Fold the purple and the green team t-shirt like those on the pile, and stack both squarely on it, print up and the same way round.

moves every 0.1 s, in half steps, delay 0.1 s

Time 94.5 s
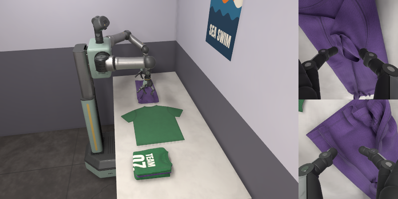C533 R498764693505600503407503536040t500470645i523603629m500528647r477602629e500657627 L489761766499600499593501463039t500530645i523397629m500473647r477398629e443658813

R494496525504530497500e500504526 L540498486500532500500
R494496525504532497500 L540498484500532500500
R494496525502534498500 L536498484500532500500
R492498526502534498500 L534496483498534500500
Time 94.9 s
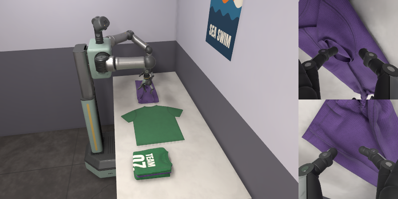C533 R497763699507600504418504557040t500470645i523603629m500528647r477602629e500658632 L498761763498600499582502442039t500530645i523397629m500473647r477398629e450657807

R494498525504532497500 L534498483498532500500
R494498525504532497500 L531498481500532500500
R494500523502532498500 L529498481500532500500
R494500525502532498500 L531498479500532500500
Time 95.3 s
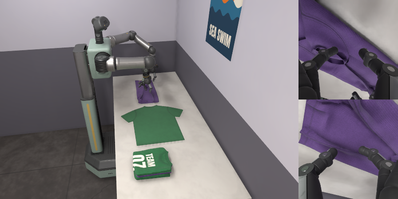C533 R496763705510599503435504576040t500470645i523603629m500528647r477602629e499661637 L506761760497600499565501424039t500530645i523397629m500473647r477398629e457656801

R496498527504532497500 L531498477500532500500
R496498525503532495500 L528498473500532500500
R496498525504530497500e492492536 L530498469500532500500
R496498527502530498500e490482538 L530500469500530500500
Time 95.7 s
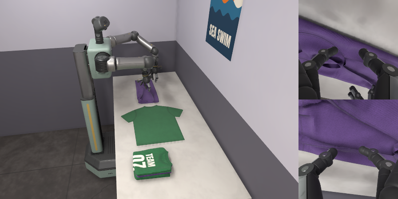C533 R495763711513599502456504590040t500470645i523603629m500528647r477602629e497664643 L513761756496600499544501410039t500530645i523397629m500473647r477398629e463656795

R498498525502530498500e490492536 L529500467500530500500
R496500525502528498500e489508532 L527502465500528500500
R496498527504526497500e490508526 L527500463500526500500
R496498527504526497500 L526500461500526500500
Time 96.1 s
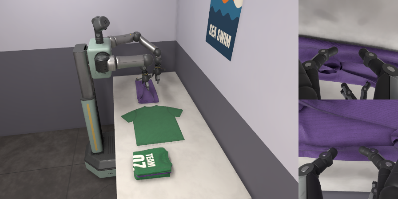C533 R495763717514599500477503597040t500470645i523603629m500528647r477602629e495662651 L520761749495600500523501403039t500530645i523397629m500473647r477398629e469655786

R498498525502524498500 L526502459500526500500
R498498527502522498500 L524502458500522500500
R498498527502522498500 L523502456500520500500
R498498525502520498500 L523500456498520500500
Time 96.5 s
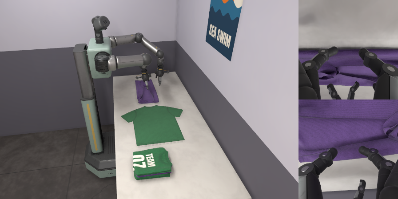C533 R495763724516599499495501600040t500470645i523603629m500528647r477602629e492664658 L526762741495600501505501400039t500530645i523397629m500473647r477398629e475655776

R498498523502518498500 L520500458500518498500
R499498520502514500500 L516500463500516498500
R499498516502508500500 L511500470
R498498512 L508500474
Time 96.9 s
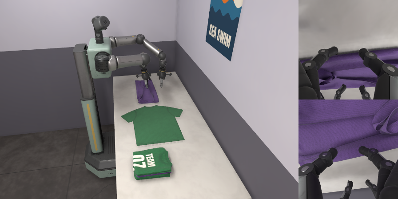C533 R495763729517599498509501600040t500470645i523603629m500528647r477602629e490665663 L531763732495600501491500400039t500530645i523397629m500473647r477398629e478656767

R499498508 L507500481500500500500
R499498504 L504500485
R498498502
L497498496
